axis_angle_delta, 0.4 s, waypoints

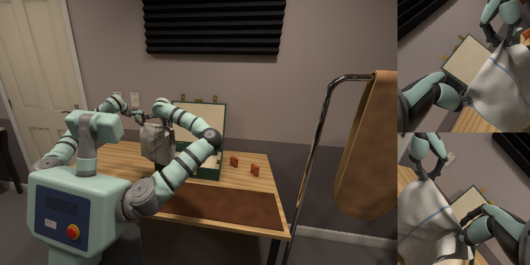R 565 -85 341, 25 7 -97, 93 26 26, 0, tips 15 32 104, 18 47 104, 2 39 106. L 568 70 340, 25 -7 -97, -93 27 -26, 0, tips 14 -34 104, 17 -47 105, 4 -43 106. Base. Camera -322 -555 703, 89 28 -37, 31 -95 1

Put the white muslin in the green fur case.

right position: 0.0 0.0 0.0; thumb: 0.0 1.6 -0.6; index: -0.1 -0.6 -0.2; middle: 0.2 -0.7 -0.4
left position: 0.0 0.0 0.0; thumb: 0.1 -1.7 -0.7; index: 0.0 1.1 -0.4; middle: 0.0 0.7 -0.4
base: 2.1 -9.4 2.8
